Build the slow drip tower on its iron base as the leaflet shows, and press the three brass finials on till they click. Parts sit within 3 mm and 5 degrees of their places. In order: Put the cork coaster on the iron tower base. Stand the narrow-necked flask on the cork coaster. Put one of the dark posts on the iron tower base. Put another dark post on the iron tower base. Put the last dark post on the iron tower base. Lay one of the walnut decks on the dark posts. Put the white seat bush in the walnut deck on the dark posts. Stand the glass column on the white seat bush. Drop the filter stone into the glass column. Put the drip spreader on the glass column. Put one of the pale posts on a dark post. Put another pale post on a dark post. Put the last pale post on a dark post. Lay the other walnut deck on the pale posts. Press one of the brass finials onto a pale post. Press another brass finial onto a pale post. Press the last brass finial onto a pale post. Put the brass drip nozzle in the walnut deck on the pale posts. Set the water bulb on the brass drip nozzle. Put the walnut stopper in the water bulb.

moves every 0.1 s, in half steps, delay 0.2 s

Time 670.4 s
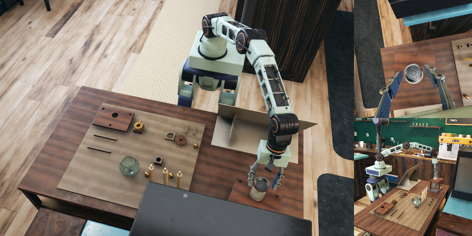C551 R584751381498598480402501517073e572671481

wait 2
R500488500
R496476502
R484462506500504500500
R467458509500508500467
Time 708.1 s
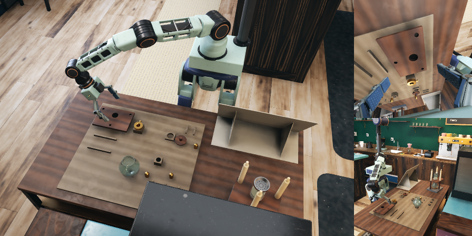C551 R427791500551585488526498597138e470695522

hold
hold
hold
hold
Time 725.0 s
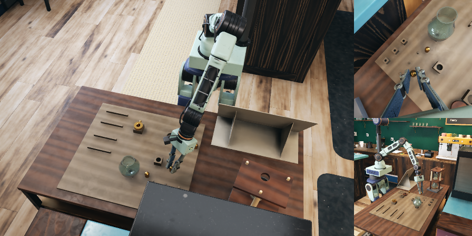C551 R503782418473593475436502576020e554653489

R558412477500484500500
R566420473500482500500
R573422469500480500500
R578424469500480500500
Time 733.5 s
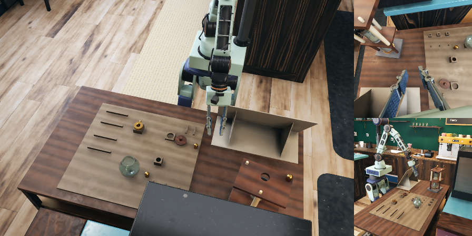C551 R545753443500591458400502504036e551623530

R457556548500500500500
R460562543499500502500
R467576536
R474588530
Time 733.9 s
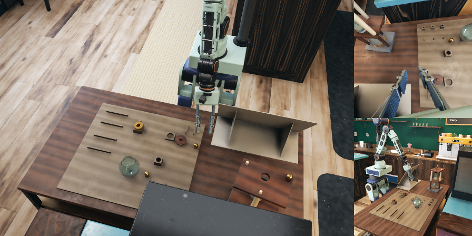C551 R534767455500590457400501503036e534626526

R481592521
R490584510
R498562506500500500500e455554453
R500538503
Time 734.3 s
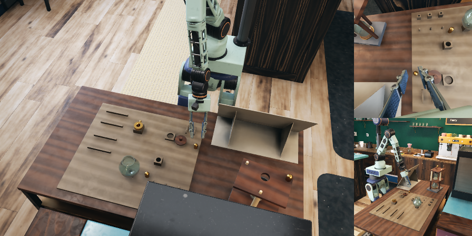C551 R530786459500590457400501503036e518639512

R499518502
hold
hold
hold
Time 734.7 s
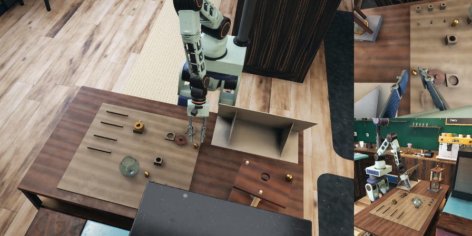C551 R530792459500590457400501503036e515644508

hold
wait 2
R501514498
R500528497499500502500
R500538497
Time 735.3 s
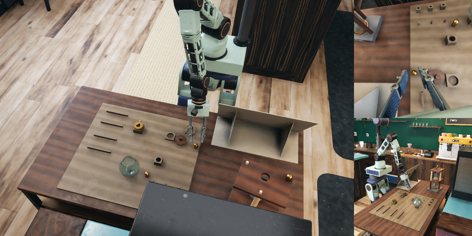C551 R530792459500590457400501504036e514645507

R500540500
R500536500
R500526500
R500514500
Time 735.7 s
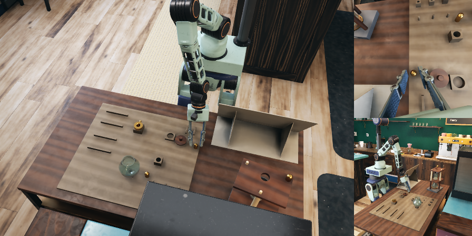C551 R530801459499590456400501504036e511653501

hold
hold
R502500501500500500464
hold
hold
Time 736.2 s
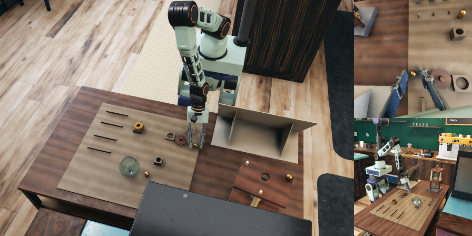C551 R530802459499590456400501504036e510655500

hold
hold
hold
hold
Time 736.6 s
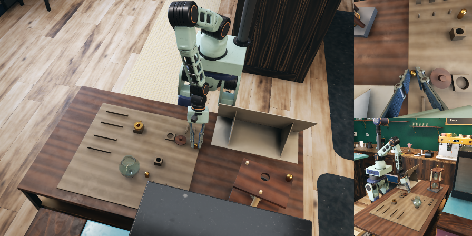C551 R530803459499590456400501504020e510655500

hold
R498486499
R498470499
R500444500
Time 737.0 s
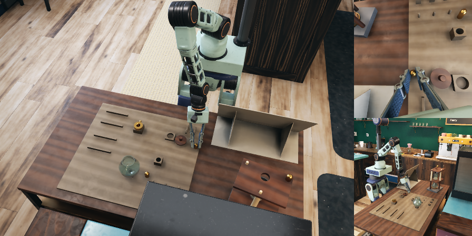C551 R530803459499590456400501504019e510655500

R501422498
R503404495
R505396489
R508406481
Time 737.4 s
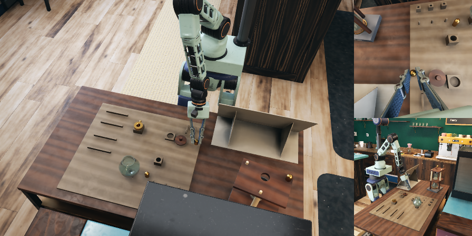C551 R530788459499590456400501504019e519639512

R514416470
R520420458
R525420447
R532420437
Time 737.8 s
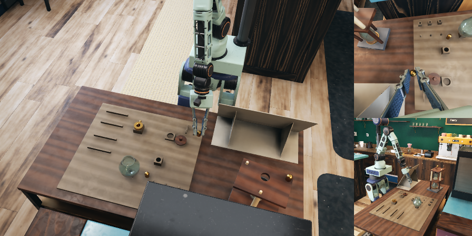C551 R533768454499590457400501503019e535626526

R534424431
R535426429
R535426429
R535430429497502500500
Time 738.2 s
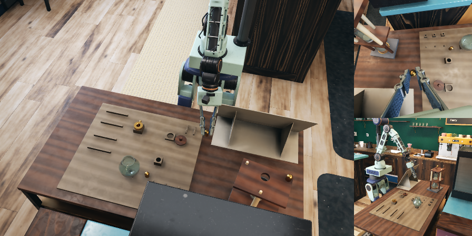C551 R540751440500590457400501503019e550623529

R539432424
R541438421
R540444418
R542452417
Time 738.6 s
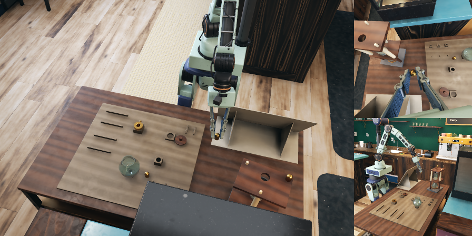C551 R548735424499590457400501504019e555625526

R544458413
R547466409
R547478409
R550488405497500500500
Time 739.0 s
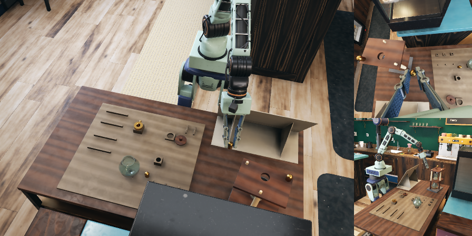C551 R558725405499590457400501504019e560631515

R551494404
R551500404
R547502409
R541508421
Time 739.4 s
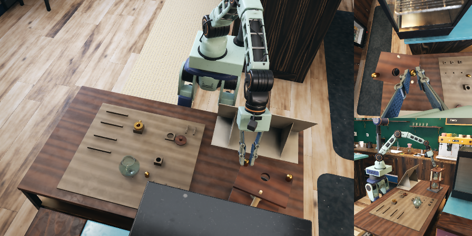C551 R569723384499590457400501505019e566645498

R532514437
R519520459
R507522483
R502512497
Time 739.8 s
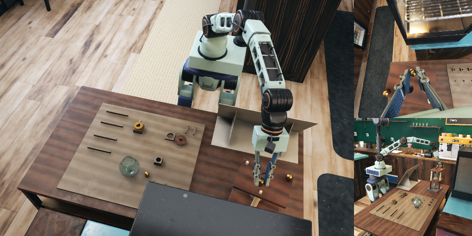C551 R577726369499590457400501505019e568661486

hold
hold
R500500500
hold
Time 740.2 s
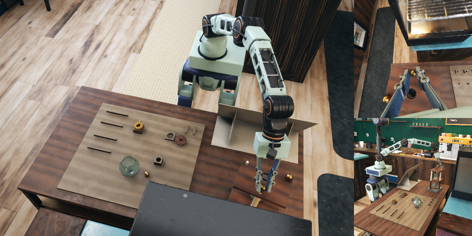C551 R577728368499590456400501504019e568661485

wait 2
R500502500
R499506502
R500510503501500498500
R500508503
R500510500
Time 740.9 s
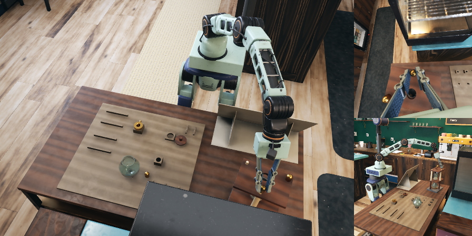C551 R577729368499590456400501505019e568661485

R500510500
R500510500
R500510500
R500510500
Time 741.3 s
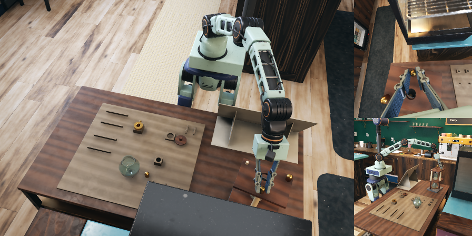C551 R577731368500590457400502505019e568661485

R500510500
R500510500
R500514500
R500518500
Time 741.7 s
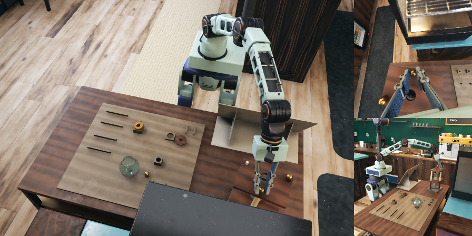C551 R577733368500590456400502505019e568661485

R502524501
R502528501
R499532502
R500532500
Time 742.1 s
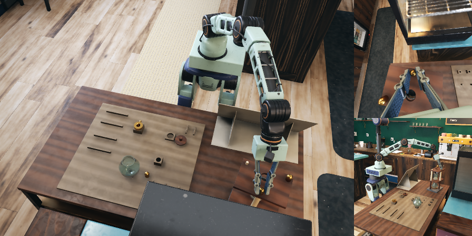C551 R577733368500589455400502504019e568661486

hold
hold
R501504498503500500500
hold
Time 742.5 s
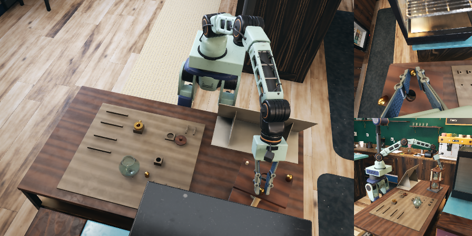C551 R577733368500589455400502504020e569661486

hold
hold
hold
hold
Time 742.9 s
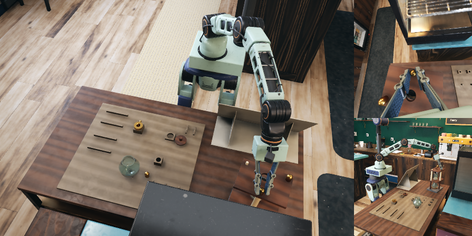C551 R577733368500589455400502504019e568661485

R499504502503500500516
hold
R500502500502500501500
hold
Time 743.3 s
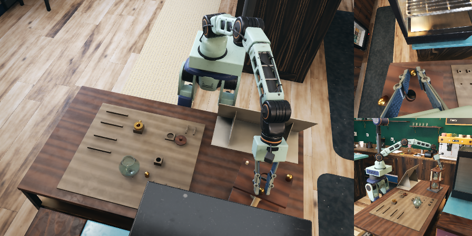C551 R577734368500590457400502505033e568662485

hold
hold
R500488500
R499474502
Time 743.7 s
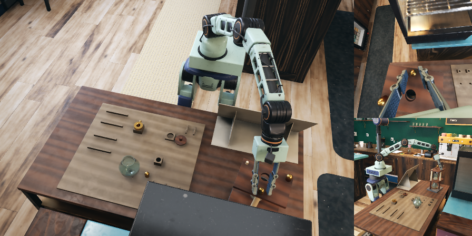C551 R577734368499590457400501504036e569662485

R492458504
R483452507501502498500
R470464515502512497500
R452482523503522495500
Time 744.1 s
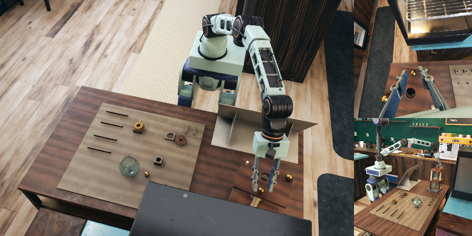C551 R576726369499590457400502505036e567660486

R430500534506528495500
R411510543506534495500
R406514546507536493500
R409512546506534492500
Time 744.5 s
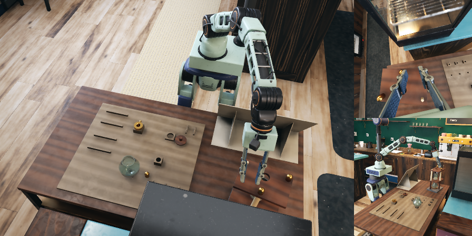C551 R561725376495592461403505526036e564652491

R407518545507534493500
R406524546506536495500
R410530544506536495500
R416536543507534493500
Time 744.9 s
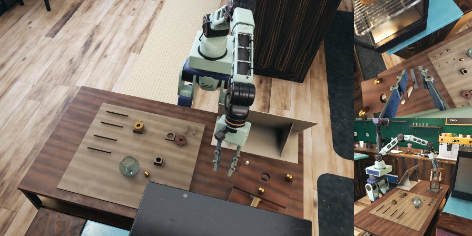C551 R543728385491594466412509548036e560648494

R420542541507532493500
R422546538506532495500
R429546535506534495500
R435550533507534493500
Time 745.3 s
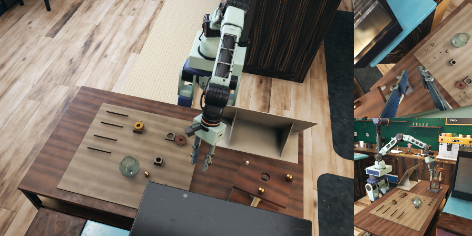C551 R522737395488596475431510571036e553647494

R435554533506534495500
R435556533506534495500
R434562534507536493500
R434566532506536495500
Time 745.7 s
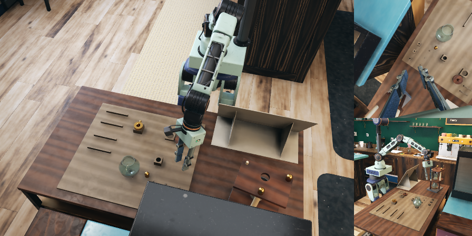C551 R508749402487598483453509588036e548651490

R435570533506534495500
R438570532505534493500
R435572533505534493500
R435572533506534495500
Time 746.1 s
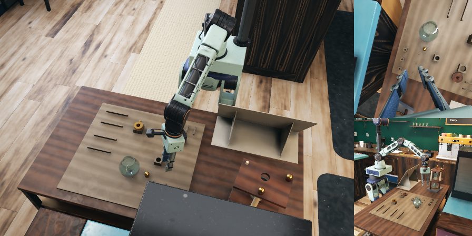C551 R493765410489599492479506598036e541660485

R434572534506534495500
R438570532505534493500
R446568528503530495500
R459562520503522495500
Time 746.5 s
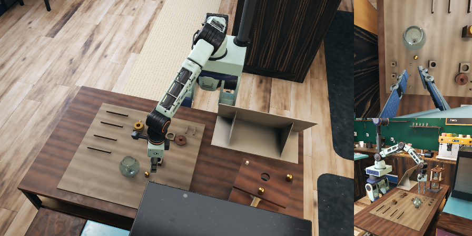C551 R479781417493600499505501600036e531672480

R478548511501512498500
R492532504500504500500
R499514502
R500504500
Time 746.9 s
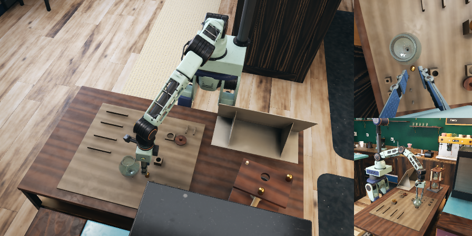C551 R473792420495600502516499599036e525680479

hold
hold
hold
hold
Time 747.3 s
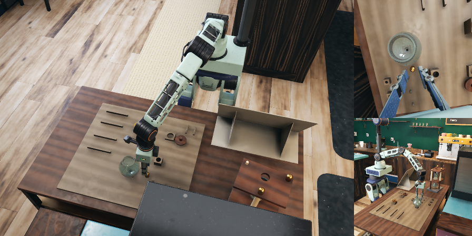C551 R473792420495600502516499599036e525681478

hold
R501512498e508510496
R501528496497500500500
R502542497
R498544499
R501538498
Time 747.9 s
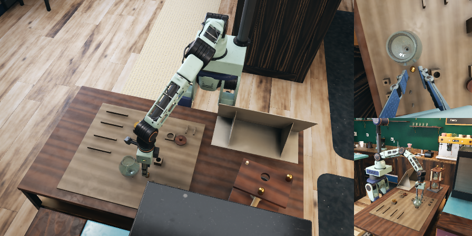C551 R473796419495600501516500599036e526684477

R501526498
R500512500
hold
R501500498
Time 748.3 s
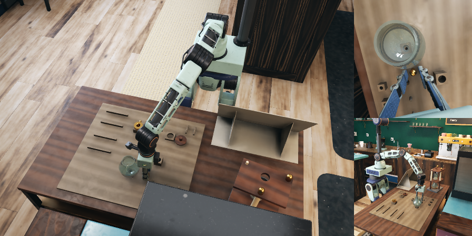C551 R474803419495600501516500599036e525688476

R501500498500500500464
hold
hold
hold
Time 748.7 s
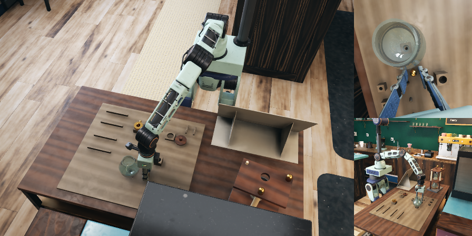C551 R473804419495600501516500599028e525688476

hold
hold
hold
hold
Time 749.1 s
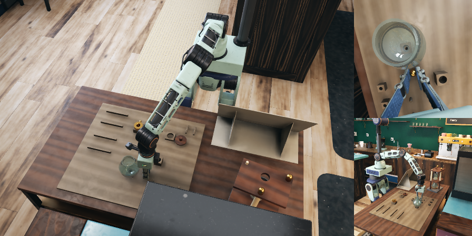C551 R473804419495600501516500599019e525688476

R502486501
R506470499
R516452494500494500500
R530440492500488500500
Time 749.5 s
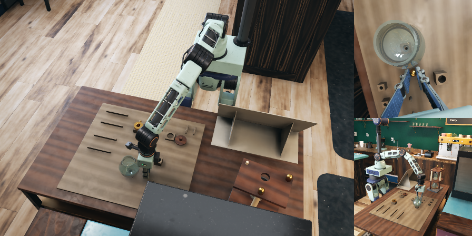C551 R474802419495600500516500599019e525687477

R550428489500480500500
R566422483500474500500
R573422480503474500500
R574420481503472500500
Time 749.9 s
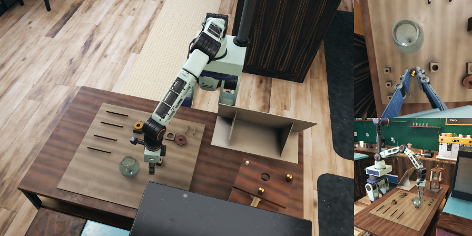C551 R484785416494600498502502600019e533673479

R574420481501472498500
R574420481500472500500
R577424481500470500500
R581426479501470498500
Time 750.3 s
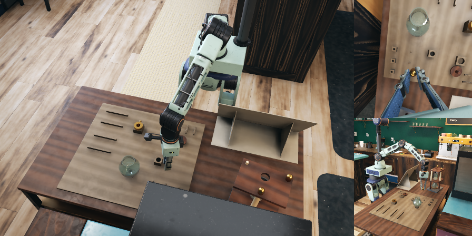C551 R501768412494600498480501598019e543661484

R581428479501470498500
R582430477500468500500
R587434478500470500500
R589438477500474500500
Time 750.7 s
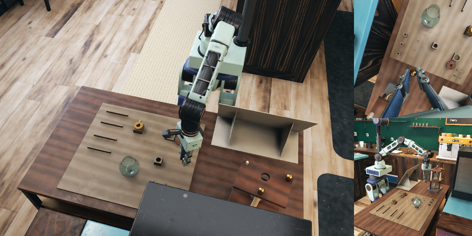C551 R519751407495600496457502590019e550653489

R591442476500474500500
R591446476500472500500
R596450475500472500500
R599454474500472500500
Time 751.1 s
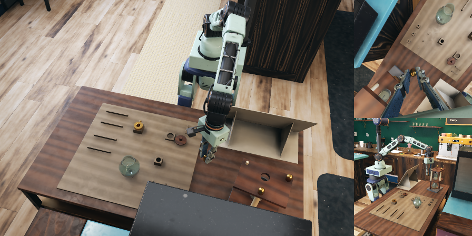C551 R539738402496600495439502579019e557651491

R599456474500472500500
R598458476501472498500
R584470478501474498500
R566486483498480499500
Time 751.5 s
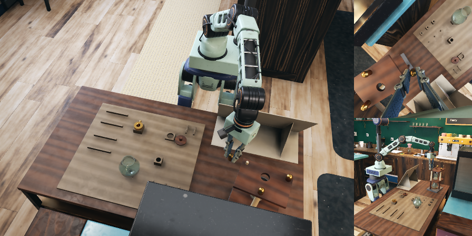C551 R560728397497600494423501564019e563655489

R540506489498488499500
R518516495
R504516498
R500506500
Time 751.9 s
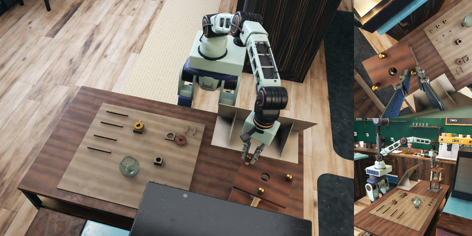C551 R570728395498600493417502556019e566658487

hold
R500498500
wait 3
R499502502
R499506504502498501500
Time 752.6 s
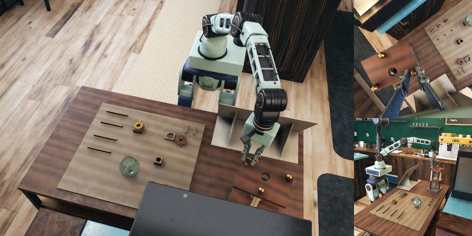C551 R570729395498600493417502556019e566658487

R499508504
R499508502
R500508500
R500510500
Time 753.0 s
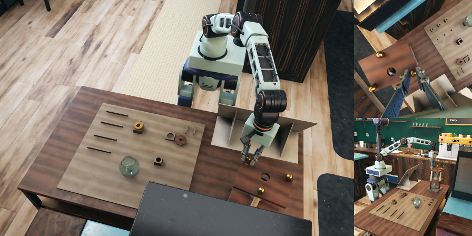C551 R570730395497600494417501556019e566658487

R500512500
R500510500
R500510500
R500510500
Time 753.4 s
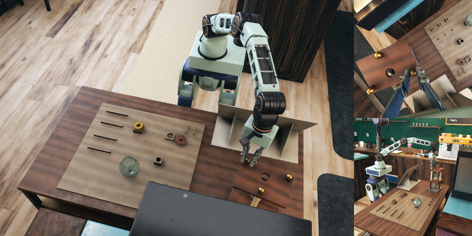C551 R570733395498600494417501556019e567658487

R500512500
R500516500
R500522500
R500526500
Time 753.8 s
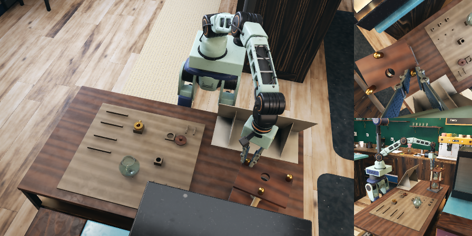C551 R570733395498600493417502556019e567658487

R500528500503500500500
R500532500
R500502497502500501500
hold
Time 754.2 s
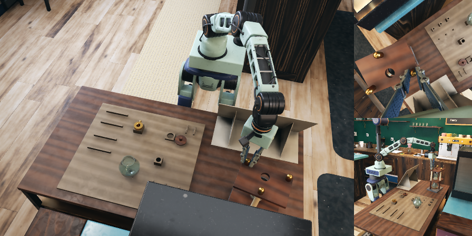C551 R570733395498600493417502556019e567658487

hold
R499504502
hold
hold
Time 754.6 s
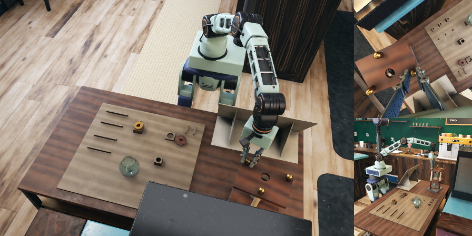C551 R570733395498600493417502556019e567658487

R500500500500500500500
hold
hold
hold
R500502500500500500516
